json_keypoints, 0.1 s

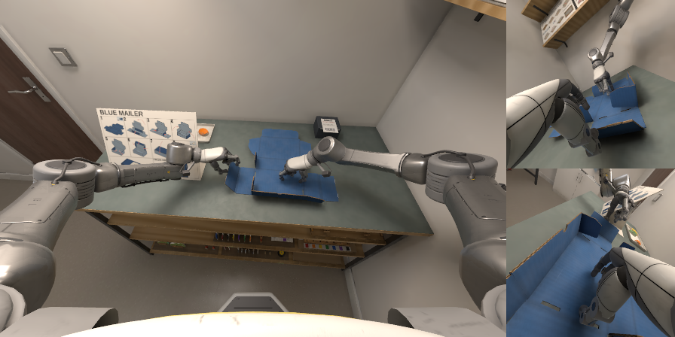R 625 -173 15, 0 0 -100, 20 98 0, 42, tips 12 11 131, 16 91 132, 7 47 80, -11 44 71. L 649 93 69, 2 -55 -84, -21 81 -54, 26, tips 15 -22 121, 16 -81 123, 7 -47 80, -11 -43 71. Base. Head 0 50. Camera 127 2 702, 64 0 -77, 0 -100 0
{"right": {"points": [624.7, -172.9, 135.4, 618.8, -203.7, 15.5, 631.0, -143.0, 15.3], "thumb": [12.4, 10.8, 130.8], "index": [16.2, 90.5, 131.7], "middle": [6.7, 47.2, 80.2], "ring": [-10.8, 43.8, 71.3]}, "left": {"points": [646.3, 158.7, 169.5, 644.2, 111.7, 56.7, 654.1, 74.3, 81.4], "thumb": [15.1, -22.1, 120.9], "index": [16.4, -81.5, 123.5], "middle": [6.7, -46.8, 79.8], "ring": [-11.0, -43.4, 71.4]}, "base": [0.0, 0.0, 0.000], "head": [0.000, 0.880]}

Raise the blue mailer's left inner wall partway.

{"right": {"points": [623.3, -173.0, 119.6, 616.5, -206.5, -0.1, 629.2, -141.6, -0.7], "thumb": [12.3, 10.3, 131.1], "index": [16.4, 98.1, 132.4], "middle": [6.5, 47.6, 80.0], "ring": [-11.0, 43.2, 70.7]}, "left": {"points": [643.6, 139.6, 175.0, 643.9, 92.6, 62.7, 653.3, 58.9, 84.3], "thumb": [15.3, -26.6, 121.6], "index": [16.6, -81.4, 123.4], "middle": [6.7, -46.6, 79.6], "ring": [-11.0, -43.4, 71.5]}, "base": [0.0, -0.1, -0.001]}
